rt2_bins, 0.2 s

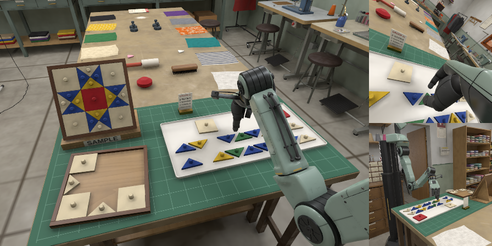R 541 -245 77, 0 1 -100, 50 -87 -1, 12, tips 20 35 149, 21 78 150, 8 52 89, -13 48 80. Base. Camera 245 339 583, 53 -57 -63, -73 -69 0

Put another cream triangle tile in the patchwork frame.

0 108 96 128 128 128 110 229 128 128 128 128 128 128 128 128 128 128 128 128 128 128 128
